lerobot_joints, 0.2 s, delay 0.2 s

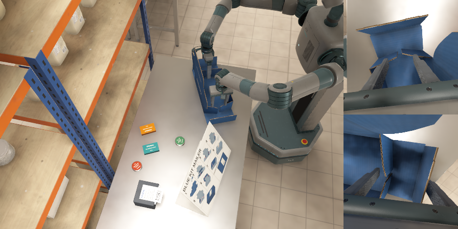R joints 85 32 -97 88 -88 74 -128, 659 -140 36, -1 14 -99, 6 -99 -14, 115. L joints 108 28 -124 94 -75 64 -30, 642 169 94, 0 0 -100, 100 2 0, 68. Torso joints 694. Base. Camera 959 1126 1626, -2 -52 -86, -99 11 -5
{"right_j1.pos": 85.4, "right_j2.pos": 31.6, "right_j3.pos": -97.3, "right_j4.pos": 87.9, "right_j5.pos": -88.4, "right_j6.pos": 73.7, "right_j7.pos": -128.0, "right_grip.pos": 90, "left_j1.pos": 107.9, "left_j2.pos": 27.6, "left_j3.pos": -123.8, "left_j4.pos": 94.2, "left_j5.pos": -74.9, "left_j6.pos": 64.4, "left_j7.pos": -30.2, "left_grip.pos": 53, "t1.pos": 693.6, "forward.pos": 0.0, "left.pos": 0.0, "turn_left.pos": 0.0}

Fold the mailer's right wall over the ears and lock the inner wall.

{"right_j1.pos": 86.0, "right_j2.pos": 32.8, "right_j3.pos": -94.3, "right_j4.pos": 88.9, "right_j5.pos": -85.2, "right_j6.pos": 73.0, "right_j7.pos": -128.8, "right_grip.pos": 90, "left_j1.pos": 107.2, "left_j2.pos": 27.5, "left_j3.pos": -123.9, "left_j4.pos": 93.7, "left_j5.pos": -74.9, "left_j6.pos": 64.1, "left_j7.pos": -30.7, "left_grip.pos": 53, "t1.pos": 693.1, "forward.pos": 0.0, "left.pos": 0.0, "turn_left.pos": 0.0}
